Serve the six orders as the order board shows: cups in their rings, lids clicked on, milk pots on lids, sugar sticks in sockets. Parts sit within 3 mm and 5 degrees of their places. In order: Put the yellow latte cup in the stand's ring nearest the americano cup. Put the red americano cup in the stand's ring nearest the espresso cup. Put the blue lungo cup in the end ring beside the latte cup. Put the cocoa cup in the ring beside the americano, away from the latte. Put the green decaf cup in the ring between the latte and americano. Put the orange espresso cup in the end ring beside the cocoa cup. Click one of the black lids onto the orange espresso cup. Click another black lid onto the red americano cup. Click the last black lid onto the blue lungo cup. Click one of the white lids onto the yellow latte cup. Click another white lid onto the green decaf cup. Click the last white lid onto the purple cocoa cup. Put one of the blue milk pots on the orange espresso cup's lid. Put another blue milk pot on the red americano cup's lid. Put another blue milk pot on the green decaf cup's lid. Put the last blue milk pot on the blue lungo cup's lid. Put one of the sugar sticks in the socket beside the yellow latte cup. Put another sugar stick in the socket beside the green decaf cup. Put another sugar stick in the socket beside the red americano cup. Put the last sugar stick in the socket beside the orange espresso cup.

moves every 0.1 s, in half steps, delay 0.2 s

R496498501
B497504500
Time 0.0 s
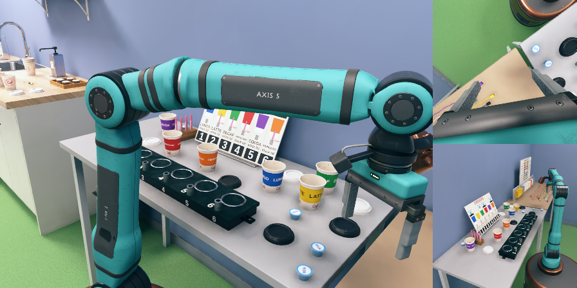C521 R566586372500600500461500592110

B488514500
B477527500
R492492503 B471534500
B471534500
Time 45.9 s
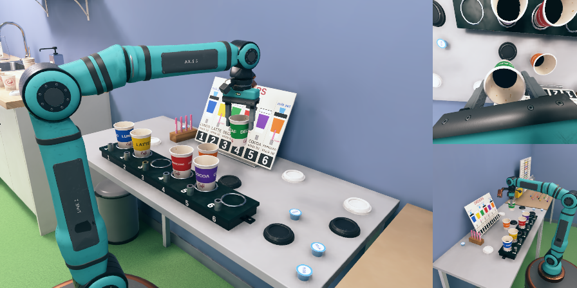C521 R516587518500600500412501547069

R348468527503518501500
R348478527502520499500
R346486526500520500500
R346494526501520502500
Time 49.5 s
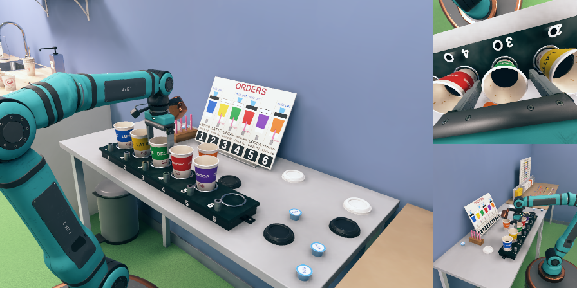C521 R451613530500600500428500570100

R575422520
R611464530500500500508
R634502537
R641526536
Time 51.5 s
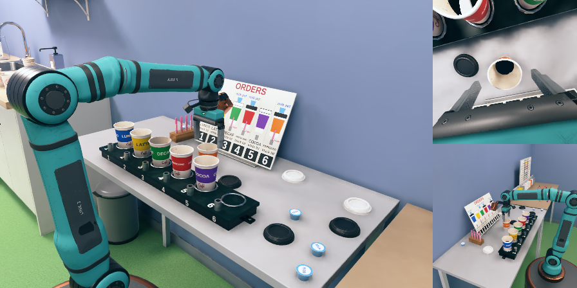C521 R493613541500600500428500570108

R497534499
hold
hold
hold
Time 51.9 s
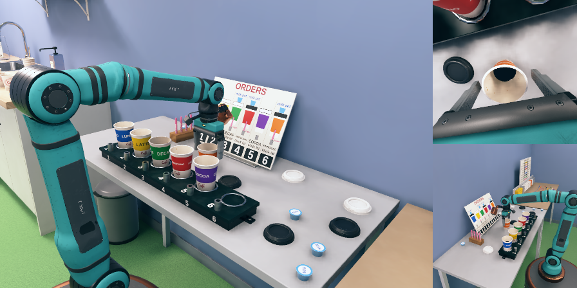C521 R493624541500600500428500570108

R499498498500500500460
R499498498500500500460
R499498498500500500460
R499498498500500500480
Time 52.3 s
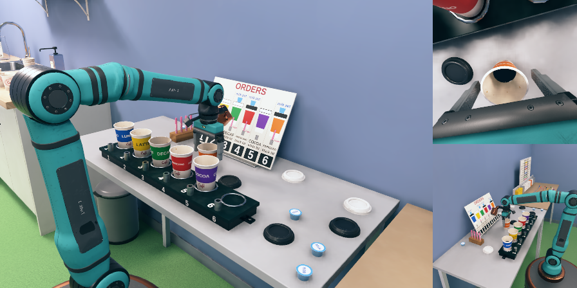C521 R492624541500600500428500570108

hold
hold
hold
R497498499500500500492
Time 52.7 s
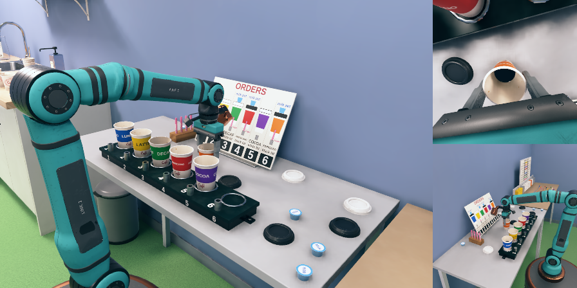C521 R493624541500600500428500570073

R497496499
R497478499500500500496
R499454496
R502418489
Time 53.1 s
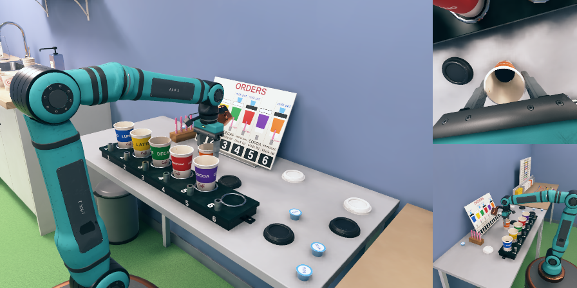C521 R493624541500600500428500570069

R505392477
R512382451
R518386426
R526394406
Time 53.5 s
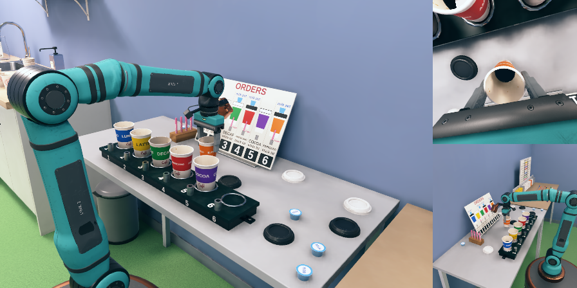C521 R493615540500600500428500570069

R527396397
R530400394499500498500
R530404389
R531420380
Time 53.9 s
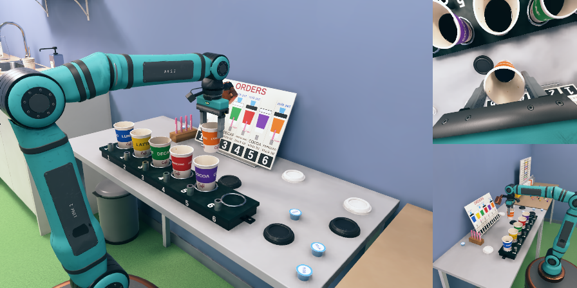C521 R496597527499600501428499570070

R534442371
R536466364
R538484359
R540494356
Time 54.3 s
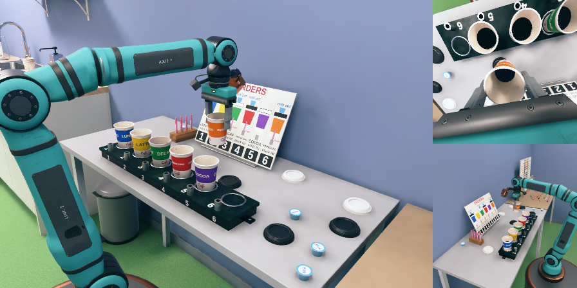C521 R501584510500600501428499570070

R540502356
R537520361
R535542373
R526578401
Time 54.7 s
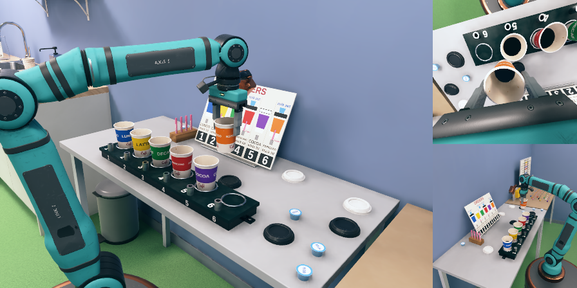C521 R508582488500600501428499570070

R517606434
R508616463
R502608482
R499582492
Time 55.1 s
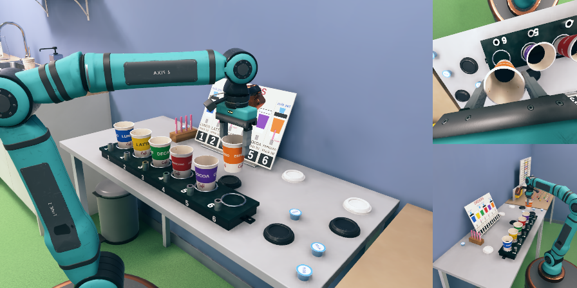C521 R512592471500600501428499570070

R499556496
R497532499
hold
hold
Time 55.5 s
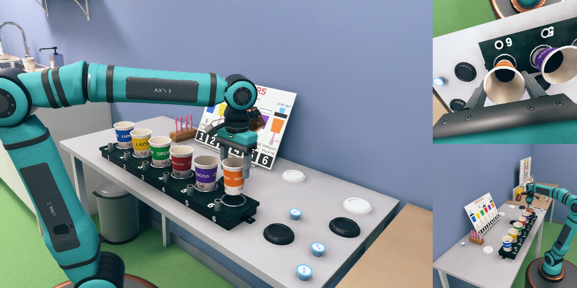C521 R513607469500600500428500570070

hold
hold
R498508501
R498520501
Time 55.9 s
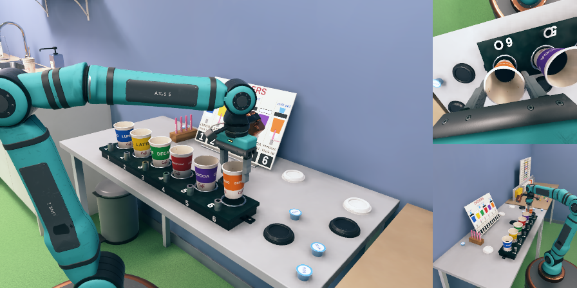C521 R513609469500600500428500570070

R498526501
R499526498
R497520499
R497514499
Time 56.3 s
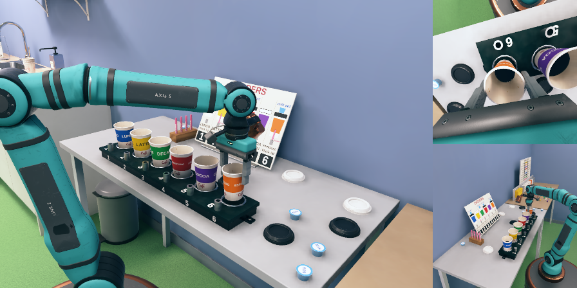C521 R513611469500600500428500570070

hold
hold
hold
hold
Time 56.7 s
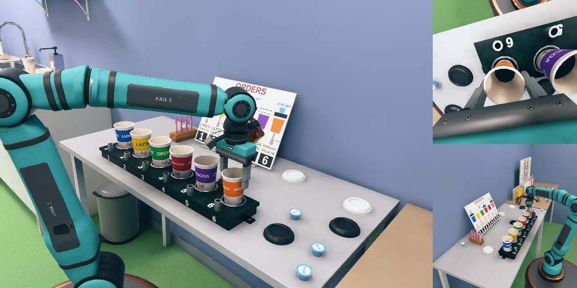C521 R513614469500600500428500570070

R500500500500500500530
hold
hold
hold
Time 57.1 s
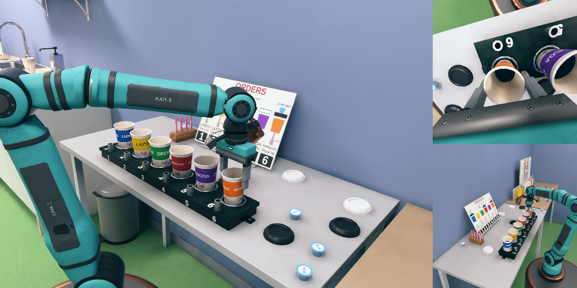C521 R513614469500600500428500570076

R497494499
R497480499
R497458499
R499424498
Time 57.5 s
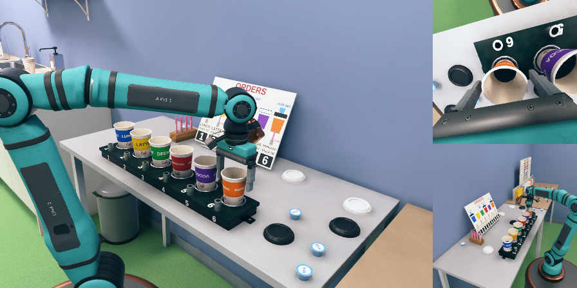C521 R513614469500600500428500570100

R506402494
R530408470
R557432445
R581462424
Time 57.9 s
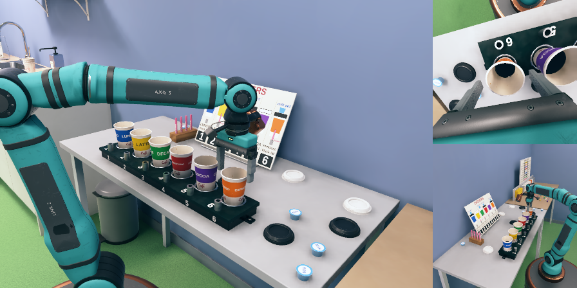C521 R513605469500600500428500570100

R594484413
R596506408
R593528411
R577560425
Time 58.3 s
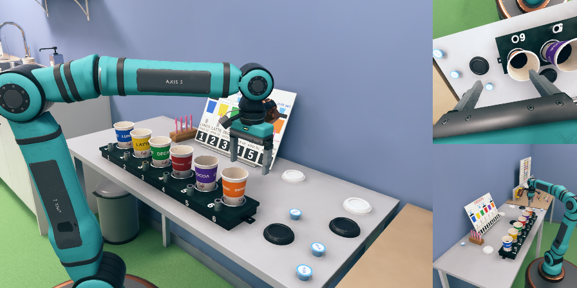C521 R524597459500600501428500570100

R560592442
R542614457
R533624467
R525614474
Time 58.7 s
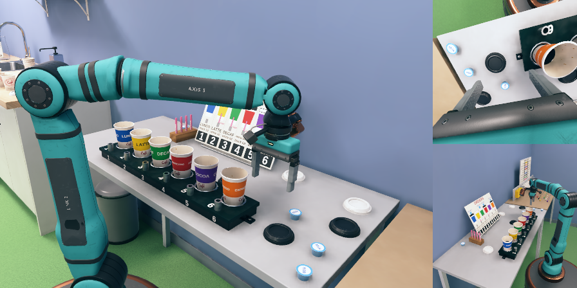C521 R537604447500600501428499570100

R519598481
R510574488
R502552495
R499530498
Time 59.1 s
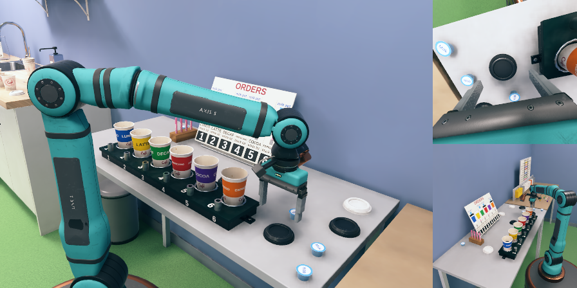C521 R542623442500600500428500570100

hold
hold
hold
hold
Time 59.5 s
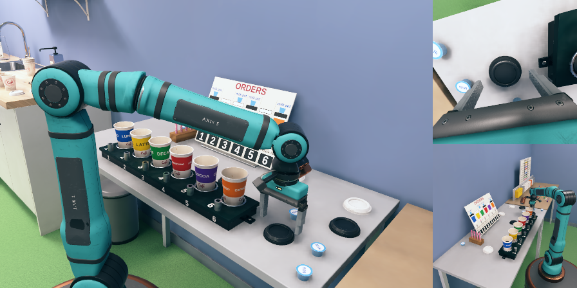C521 R543630442500600500428500570100

R498510501
R498522501
R498530501
R498530501
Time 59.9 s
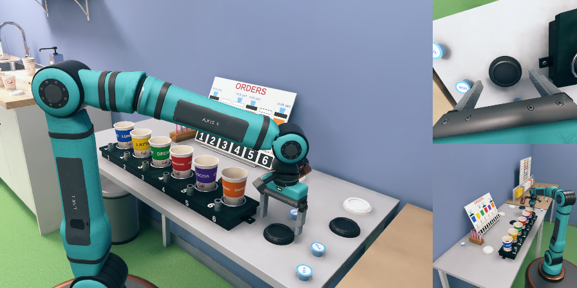C521 R543630442500600500428500570100

R498522501
R498514501
R498506501
R498502501
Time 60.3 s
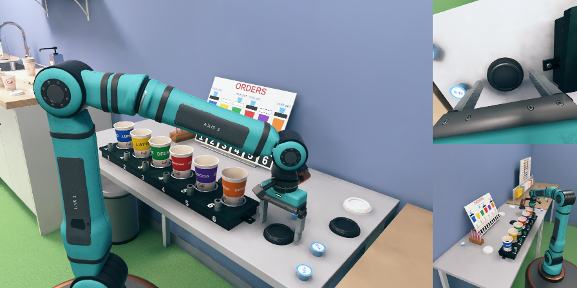C521 R543635442500600500428500570100

hold
R498498501500500500465
hold
hold
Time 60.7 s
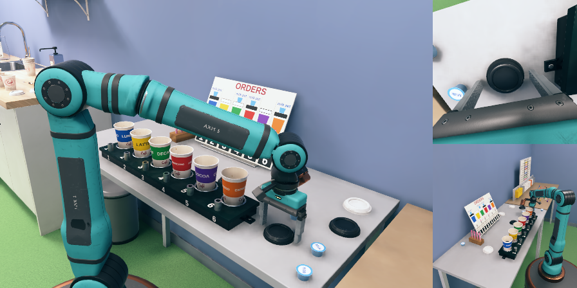C521 R543636442500600500428500570100

hold
R498494501
R498478501
R496456501
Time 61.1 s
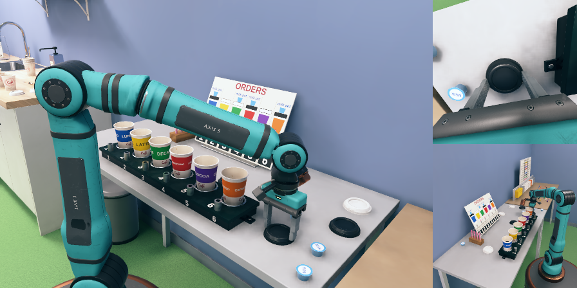C521 R543636442500600500428500570070

R490422508500500500490
R482396515
R469380526
R459372534
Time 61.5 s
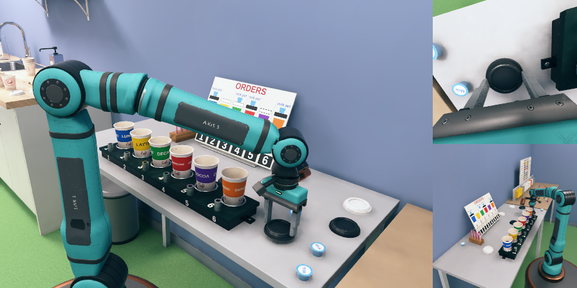C521 R543631442500600500428500570070

R451372541
R447376547500500500500
R436392557
R423414568
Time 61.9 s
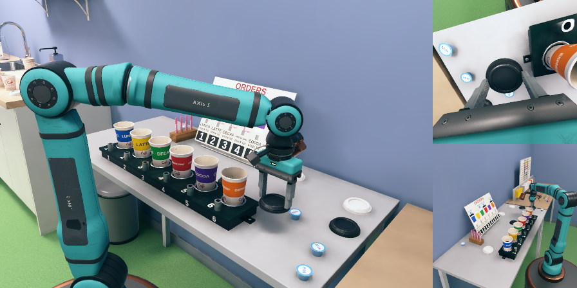C521 R538612446500600500428500570070

R408444580
R402468587
R408490580
R421502569
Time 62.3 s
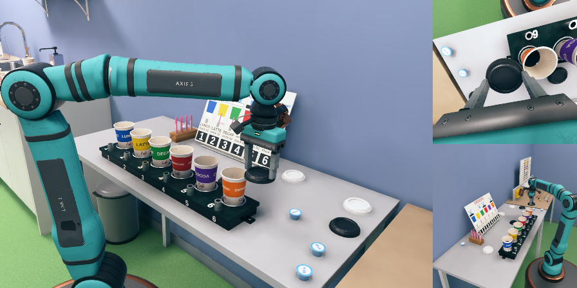C521 R527597456500600499428501570070

R446516545
R471524525
R488520509
hold
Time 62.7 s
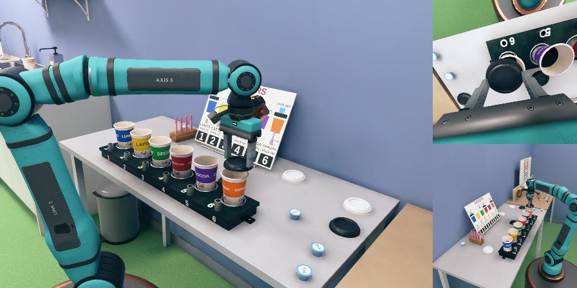C521 R514597468500600499428501570070

hold
hold
hold
R498512501
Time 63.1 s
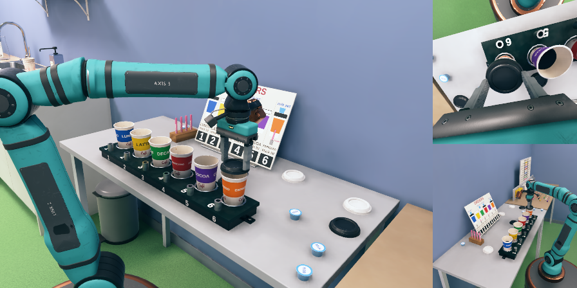C521 R513599469500600500428500570070

R498522501
R498530501
R498530501
R497530499
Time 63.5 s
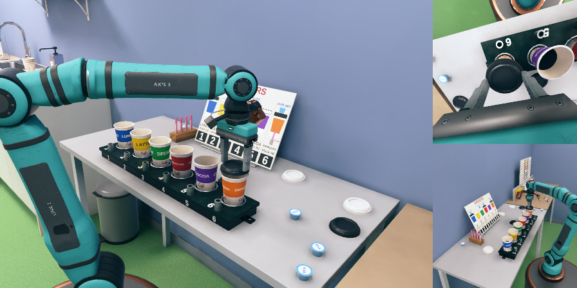C521 R513601469500600500428500570070

R497528499
R497526499
hold
R498512501
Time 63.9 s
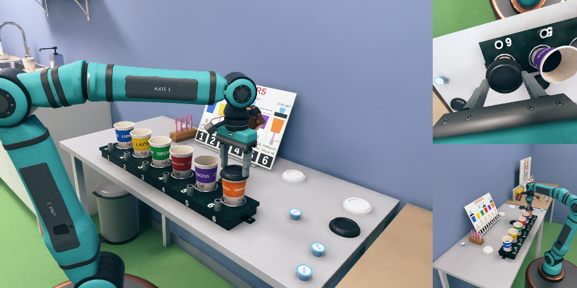C521 R513605469500600500428500570070

R498498501
R498494501
hold
hold
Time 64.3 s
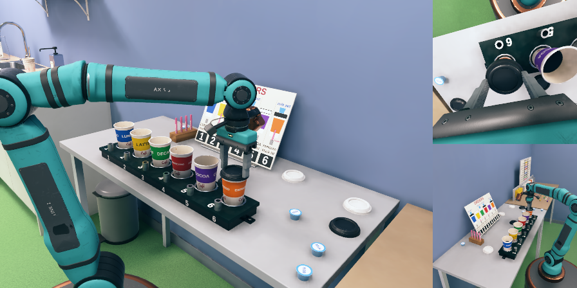C521 R513605469500600500428500569070

hold
R497496499
hold
R497498499500500500510
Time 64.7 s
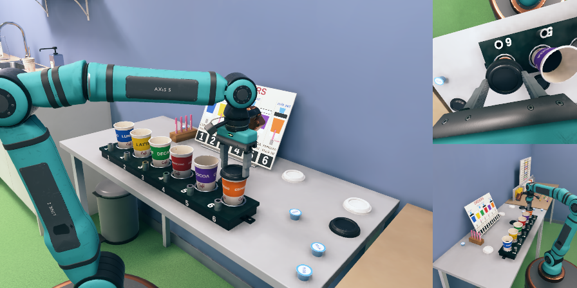C521 R513605469500600500428500570070

R497498499500500500506
hold
hold
R500494500
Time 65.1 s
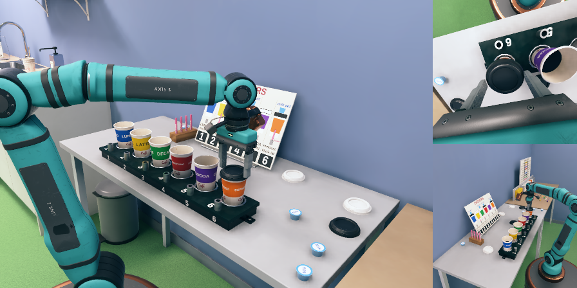C521 R513605469500600500428500570076

R500476500
R506458498
R535446492
R572450482500500500510
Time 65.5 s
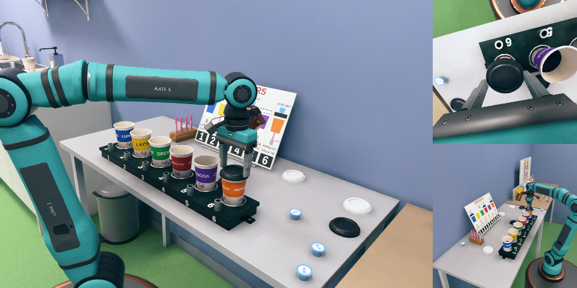C521 R513604469500600500428500570076

R609466473
R631486468
R636510466
R636530466
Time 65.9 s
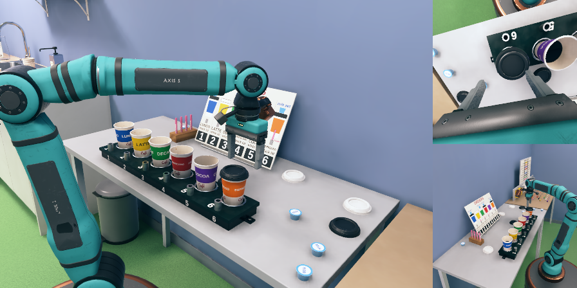C521 R522597467500600500428500570086

R633548467
R629560468
R627568469
R627570469
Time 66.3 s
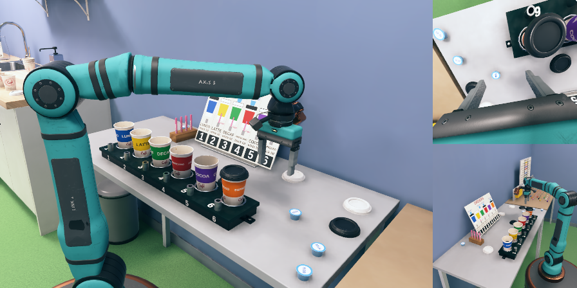C521 R543600462499600500428499570086

R627570469
R627570469
R625570470
R623570470
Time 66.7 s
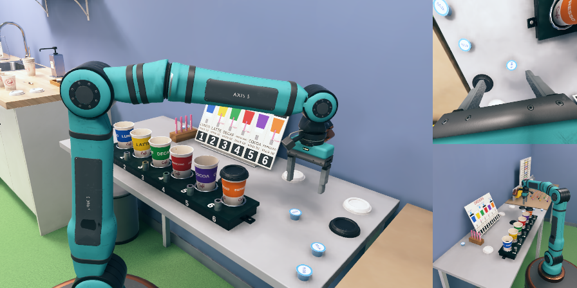C521 R563611457499600500428499570086

R608566474
R590558478
R557548486
R530538494
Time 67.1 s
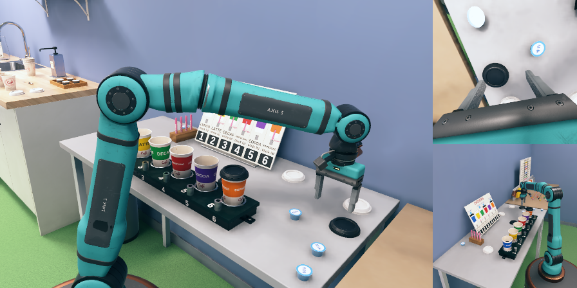C521 R583622452499600500428499570086

R508524499
hold
hold
hold
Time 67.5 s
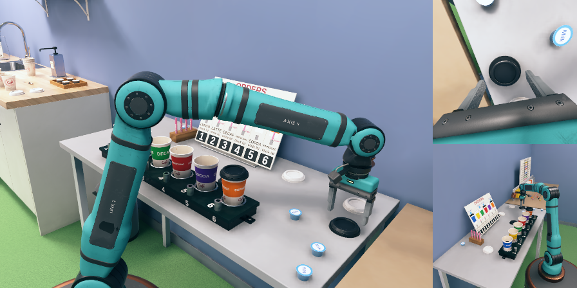C521 R590629451500600500428500570086

R498498501
hold
R498500501
R498510501
R498522501
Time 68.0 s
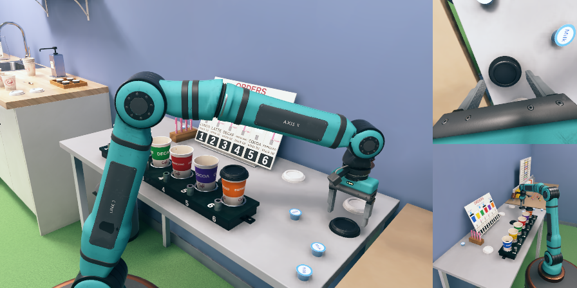C521 R591630451500600500428500570086

R498528501
R498528501
R498522501
R498514501
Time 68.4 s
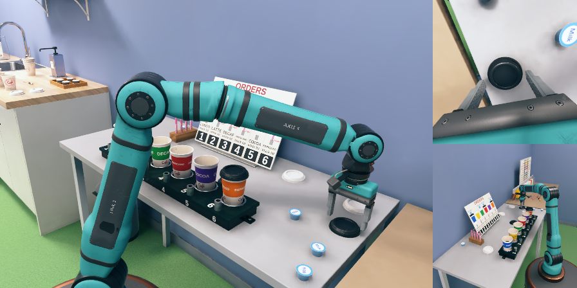C521 R591633450500600500428500570086

hold
hold
R498498501
R498498501500500500479
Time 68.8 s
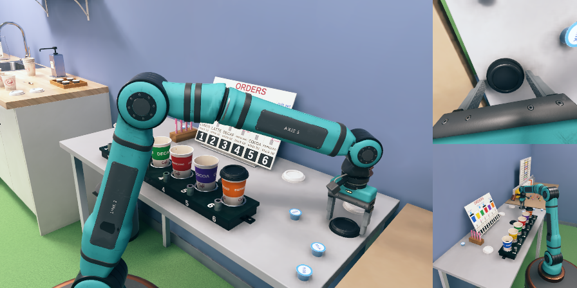C521 R591636450500600500428500570086

hold
hold
hold
R496486501
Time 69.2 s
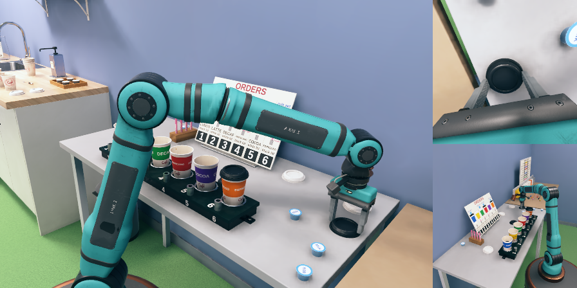C521 R591636450500600500428500570071

R496466501
R489438506499500498490
R475410513
R449398525
R419402540500500500500
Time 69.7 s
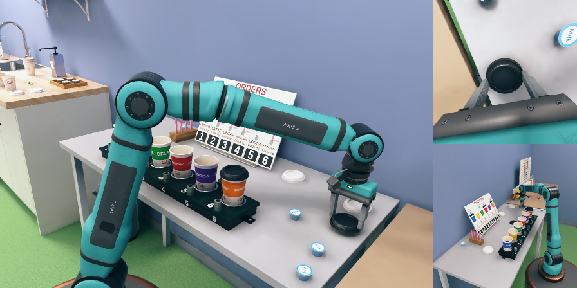C521 R590631451500600500428500570070

R395416551
R382426557
R379430559
R379430559
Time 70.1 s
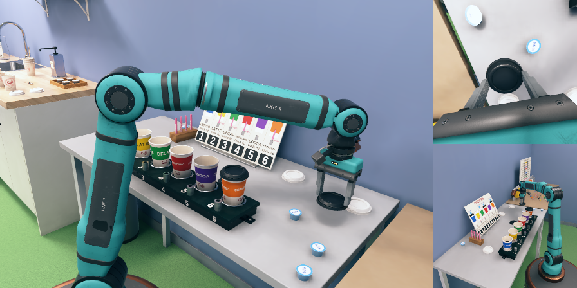C521 R578617457501600500428501570070

R377430559
R377430559
R377430559
R379432559
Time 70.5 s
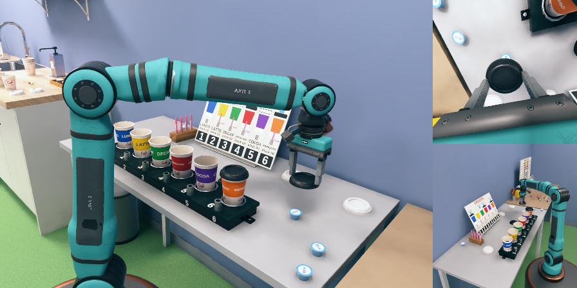C521 R560606466501600500428501570070

R377436559
R373446561
R369460562
R366476563
